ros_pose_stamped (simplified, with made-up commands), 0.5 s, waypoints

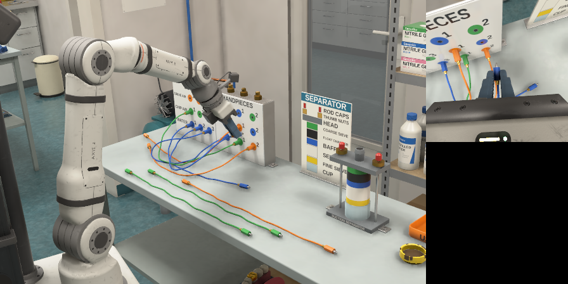R 565 182 128, 50 1 -86, 2 -100 0, 11. Base. Camera -160 -1192 722, 40 84 -37, 89 -45 -6
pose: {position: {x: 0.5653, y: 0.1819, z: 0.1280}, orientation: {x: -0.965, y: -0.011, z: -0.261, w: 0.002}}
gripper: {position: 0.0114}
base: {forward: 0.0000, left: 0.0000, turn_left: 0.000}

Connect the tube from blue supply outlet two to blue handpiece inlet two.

pose: {position: {x: 0.5832, y: 0.1952, z: 0.1140}, orientation: {x: -0.958, y: -0.116, z: -0.259, w: 0.030}}
gripper: {position: 0.0004}
base: {forward: -0.0002, left: 0.0000, turn_left: 0.000}
